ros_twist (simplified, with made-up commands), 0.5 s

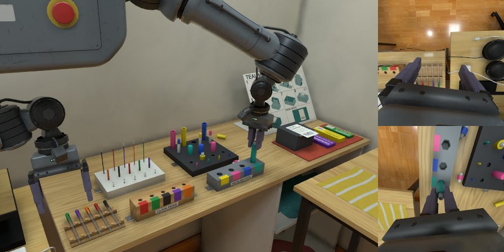R 147 -657 117, 0 0 -100, 89 45 0, 19. L -11 -13 170, -24 -6 -97, 4 100 -7, 94. Base. Camera -661 -22 624, 83 -38 -40, -41 -91 2

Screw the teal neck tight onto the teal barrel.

right_twist: {linear: {x: 0.000, y: 0.000, z: 0.000}, angular: {x: 0.00, y: 0.00, z: -0.44}}
right_gripper: {position: 0.034}
left_twist: {linear: {x: 0.000, y: 0.000, z: 0.000}, angular: {x: 0.00, y: 0.00, z: 0.00}}
left_gripper: {position: 0.094}
cmd_vel: {linear: {x: 0.000, y: 0.000}, angular: {z: 0.000}}
